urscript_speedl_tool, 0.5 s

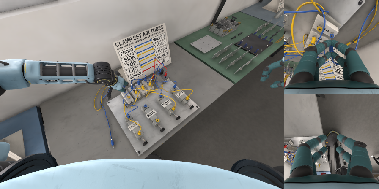R 554 370 306, -12 99 -8, 54 0 -84, 25, tips 19 -20 131, 19 21 131, -19 20 131, -19 -21 131. L -118 507 375, 14 91 39, -94 0 34, 0, tips 19 4 132, 19 -7 133, -19 -8 132, -19 6 132. Base. Head 2 57. Camera 656, 0 84 54, 100 0 0

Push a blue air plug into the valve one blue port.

speedl(in_tool([0.000, 0.000, 0.000, 0.00, 0.00, 0.00]), a=5) # right
rq_move(199) # right
set_thumb([0.000, 0.000, 0.000]) # right
set_index([0.000, 0.000, 0.000]) # right
set_middle([0.000, 0.000, 0.000]) # right
set_ring([0.000, 0.000, 0.000]) # right
speedl(in_tool([0.000, 0.000, 0.000, 0.00, 0.00, 0.00]), a=5) # left
rq_move(255) # left
set_thumb([0.000, 0.001, 0.001]) # left
set_index([0.000, -0.004, 0.002]) # left
set_middle([0.000, -0.002, 0.001]) # left
set_ring([0.000, 0.003, 0.001]) # left
set_base([0.000, 0.000, 0.000])
set_head([0.00, 0.00])
